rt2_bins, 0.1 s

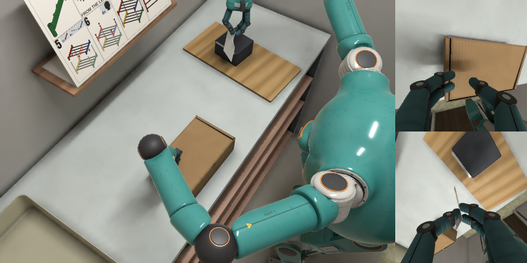R 514 -329 244, 1 17 -99, -84 -53 -10, 0, tips 0 -8 145, 12 3 146, -12 6 145. L 524 223 130, -4 -30 -95, -22 -93 30, 25, tips 0 23 145, 12 -19 147, -12 -19 147. Base. Camera 229 743 1195, 21 -53 -82, -93 -37 0

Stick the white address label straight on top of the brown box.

0 125 143 127 135 130 109 255 128 127 128 128 128 128 128 129 127 128 128 128 128 128 128 222 128 127 128 128 129 128 128 129 128 128 128 128
